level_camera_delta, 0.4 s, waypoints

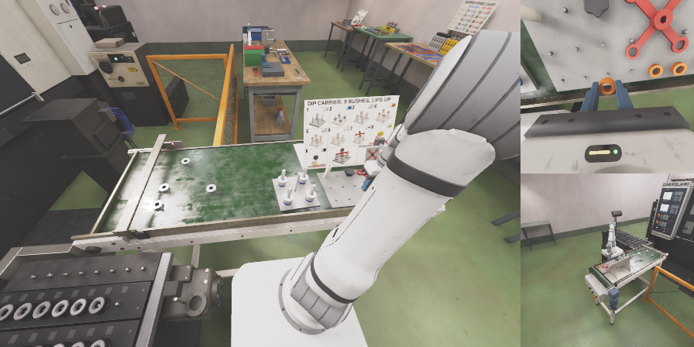R 409 519 396, 0 100 -1, 100 0 5, 27. Base. Head -6 48. Camera 597, 0 74 67, 100 0 0

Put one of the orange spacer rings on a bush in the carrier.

R348445533500499500473 B500500500
